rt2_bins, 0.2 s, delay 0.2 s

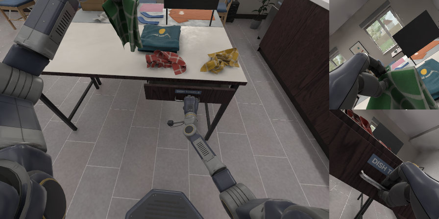R 659 -74 690, 79 0 -61, 61 1 79, 0, tips 15 41 123, 21 50 125, 5 46 123, -12 48 121, -28 55 110. L 774 249 1142, 64 -6 -77, -76 6 -64, 0, tips 16 -46 121, 21 -60 125, 4 -59 124, -13 -55 122, -27 -57 109. Base. Head 5 52. Camera 110 7 1302, 61 5 -79, 9 -100 0

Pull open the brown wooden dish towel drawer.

0 115 128 128 128 128 128 255 128 128 128 128 128 128 128 128 128 128 128 128 129 128 128 128 128 128 128 128 128 255 128 128 128 128 128 128 128 128 128 128 128 128 128 128 128 128 128 128 128 128
